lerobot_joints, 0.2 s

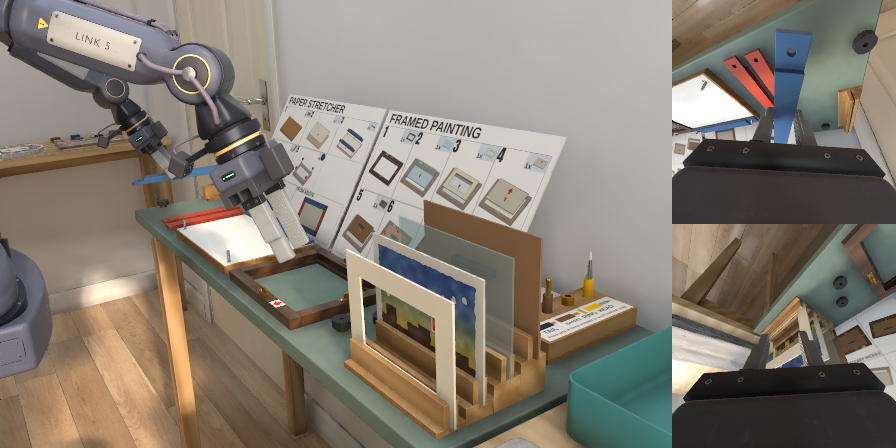R joints 20 10 -20 89 -19 45 14, 415 -576 184, 29 -31 -91, 73 69 0, 42. L joints 1 17 -6 109 -3 26 -36, 515 239 117, 47 -21 -86, 44 90 2, 27. Torso joints 439. Base. Camera 97 -1237 440, 48 82 -31, 86 -51 -5
{"right_j1.pos": 20.3, "right_j2.pos": 9.6, "right_j3.pos": -19.9, "right_j4.pos": 88.9, "right_j5.pos": -19.0, "right_j6.pos": 44.9, "right_j7.pos": 13.7, "right_grip.pos": 38, "left_j1.pos": 1.3, "left_j2.pos": 17.0, "left_j3.pos": -5.7, "left_j4.pos": 109.0, "left_j5.pos": -2.6, "left_j6.pos": 25.6, "left_j7.pos": -35.8, "left_grip.pos": 25, "t1.pos": 439.2, "forward.pos": 0.0, "left.pos": 0.0, "turn_left.pos": 0.0}

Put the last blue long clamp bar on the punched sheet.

{"right_j1.pos": 20.3, "right_j2.pos": 9.6, "right_j3.pos": -19.9, "right_j4.pos": 88.9, "right_j5.pos": -19.0, "right_j6.pos": 44.9, "right_j7.pos": 13.7, "right_grip.pos": 38, "left_j1.pos": 2.3, "left_j2.pos": 17.2, "left_j3.pos": -0.5, "left_j4.pos": 109.5, "left_j5.pos": -0.8, "left_j6.pos": 28.1, "left_j7.pos": -43.1, "left_grip.pos": 0, "t1.pos": 439.2, "forward.pos": -0.1, "left.pos": 0.0, "turn_left.pos": 0.0}
